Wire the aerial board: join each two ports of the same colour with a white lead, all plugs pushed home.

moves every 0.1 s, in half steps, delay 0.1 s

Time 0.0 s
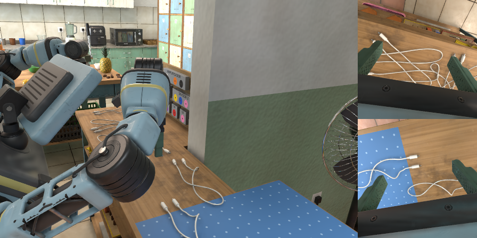C521 R482593432500600500451500587110e476569361 L405592525500600500452500588110e331556529

hold
R500496500 L500496500
R498488499e507504507 L498488499e498486496
R498476499e511502509 L498476499e495472492
R498466499e505488508 L498466499e495460492
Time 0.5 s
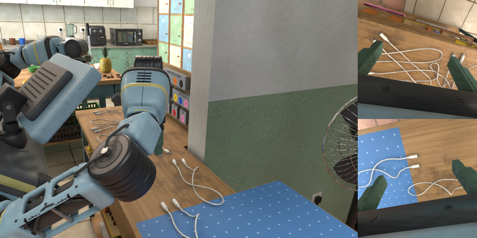C521 R482591432500600500451500587110e476570362 L405590525500600500452500588110e331555529

R498460499e497472505 L498460499e496454491
R500452500e491460504 L500452500e497452489
R500450500501500498500e491456504 L500450500501500498500e499454490
R500456500e492458502 L500456500e497456493
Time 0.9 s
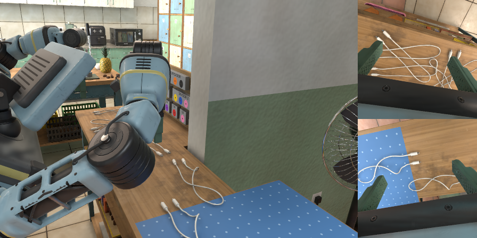C521 R481581432500600500451500587110e476564363 L405580524500600500452501588110e330545526

R500456500e492458502 L500458500e500456493
R500462500e492460502 L500462500e501458494
R500462500e492460502 L500460500e501460494
R500462500e492460502 L500462500e500460496
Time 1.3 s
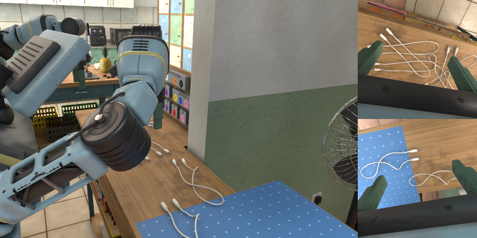C521 R481572432501600500451500587110e474555364 L405571524501600500452500588110e330536525

R500462500e493460500 L500464500e500460496
R500462500e493460503 L500462500e500460496
R502462501e493460503 L500460500e500460496
R502460501e493460503 L500458500e501458494
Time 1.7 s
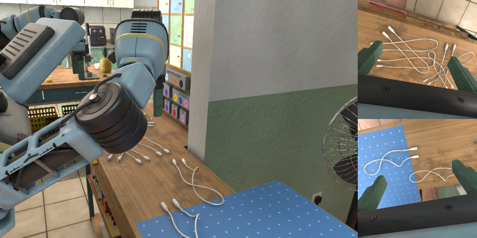C521 R481563432501600500451500587110e472546364 L405562524501600500452500588110e330527524

R500460500e493460500 L502460501e500458496
R498456499e492458502 L500458500e500458496
R500460500e493460500 L500462500e500460496
R500460500e492460502 L500460500e500458496
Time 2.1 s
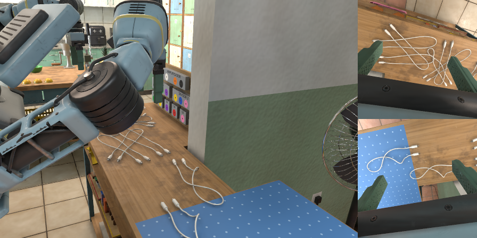C521 R481554432501600500451500587110e471537364 L405553524501600500452500588110e330518523

R500460500e493460500 L500460500e500458496
R500460500e493460500 L500460500e499458494
R500464500e494462501 L500462500e500458496
R502464501e494462501 L500464500e500458496
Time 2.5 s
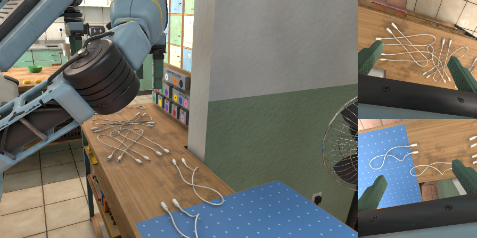C521 R481546432501600500451500587110e469528364 L405545524501600500452500588110e330509521

R502468501e494462501 L502468501e499458497
R502478501e497468498 L502478501499500502500e500462500
R502490501499500502500e498482499 L502488501e502476501
R502502501 L502500501
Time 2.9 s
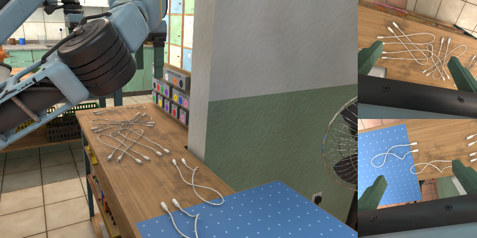C521 R482539432501600500451500587110e468520364 L405538524500600500452500588110e330500521

L502502501
R500496500
hold
hold
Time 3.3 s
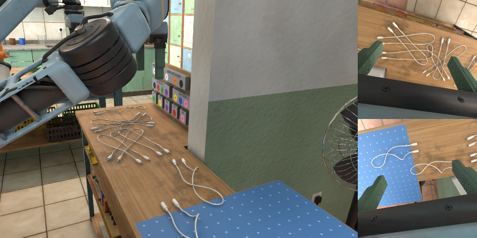C521 R482540432500600500451500587110e468520364 L405539525500600500452500588110e330499521

hold
R499500502502502501500
R497502505504504505500
R495506508507508507500
